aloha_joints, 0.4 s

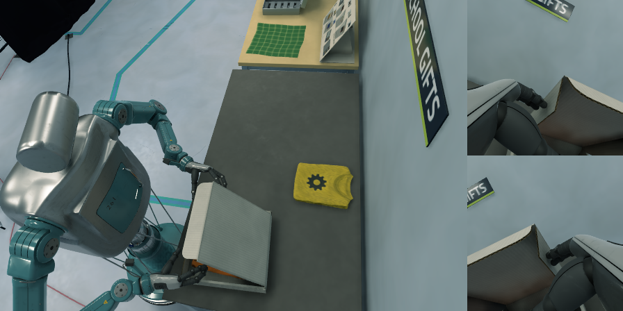R joints 0 57 -33 131 -35 -23 149, 420 -146 225, 40 87 -30, 92 -36 17, 96, tips 15 -12 123, 21 108 123, 4 106 126. L joints 1 47 -37 135 -29 -32 133, 414 104 230, 44 -84 -31, -90 -40 -18, 96, tips 15 12 123, 21 -96 126, 4 -107 125. Torso joints 363. Base. Camera 755 -371 1230, -23 53 -82, 97 22 -13
[0.016, 0.817, -0.638, 2.355, -0.504, -0.564, 2.313, 1.00, 0.015, 0.012, 0.123, 0.021, -0.096, 0.126, 0.004, -0.107, 0.125, -0.008, 1.003, -0.573, 2.295, -0.615, -0.395, 2.608, 1.00, 0.015, -0.012, 0.123, 0.021, 0.108, 0.123, 0.004, 0.106, 0.126, 0.363, 0.000, 0.000, 0.000]

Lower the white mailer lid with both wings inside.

[-0.059, 0.797, -0.627, 2.346, -0.567, -0.526, 2.326, 1.00, 0.015, 0.013, 0.122, 0.021, -0.090, 0.127, 0.004, -0.106, 0.125, -0.118, 0.956, -0.508, 2.284, -0.663, -0.340, 2.589, 1.00, 0.015, -0.013, 0.124, 0.022, 0.110, 0.122, 0.004, 0.106, 0.126, 0.363, 0.000, 0.000, 0.000]
